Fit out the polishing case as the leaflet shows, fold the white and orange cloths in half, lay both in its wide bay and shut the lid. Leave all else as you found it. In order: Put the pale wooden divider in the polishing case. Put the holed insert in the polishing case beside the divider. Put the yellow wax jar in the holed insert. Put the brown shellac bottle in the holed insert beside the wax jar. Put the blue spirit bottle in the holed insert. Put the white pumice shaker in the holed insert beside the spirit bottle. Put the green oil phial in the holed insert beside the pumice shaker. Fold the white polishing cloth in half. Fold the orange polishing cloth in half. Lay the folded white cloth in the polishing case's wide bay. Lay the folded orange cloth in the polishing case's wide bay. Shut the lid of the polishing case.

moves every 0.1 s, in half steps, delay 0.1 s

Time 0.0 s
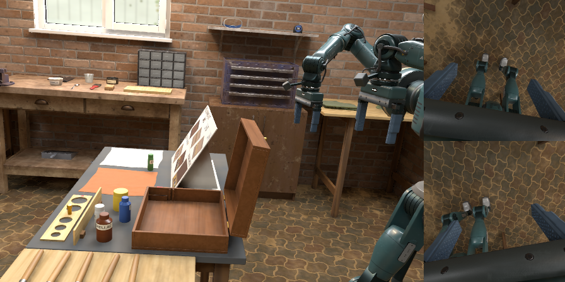C516 R590575590499600500472500596110e635496644 L609555490501600501472499596110e652514429

hold
B501499498
B504497493
B507493486
B510490478
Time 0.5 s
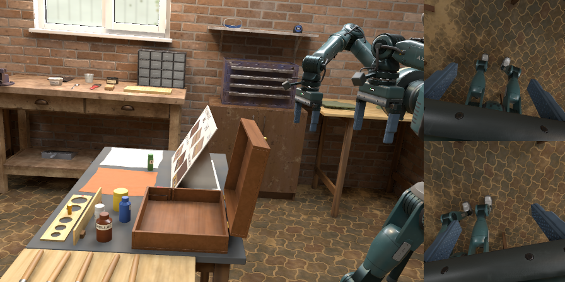C516 R589575594499600500475500597110e636496647 L605555494500600501475499597110e647514431

B514487471
B518483464
B520480458
B523477453
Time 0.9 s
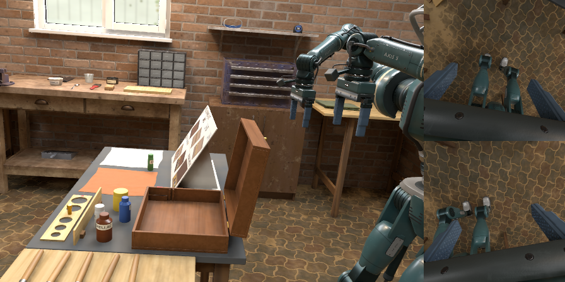C516 R586575610499600500485500599110e639496658 L592555508501600501484499599110e627514442

B526475447
B528472441
B529470437
B531467433
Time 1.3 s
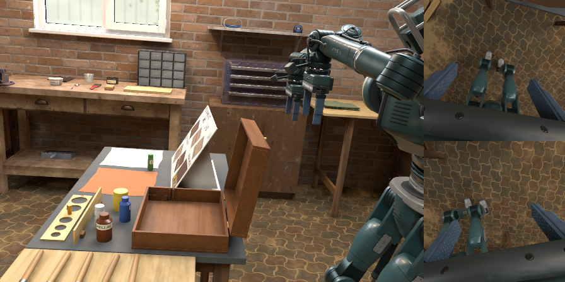C516 R586575638499600500503500600110e646496676 L573555537501600501502499600110e596514466

B533465428
B535464425
B536463422
B537461420
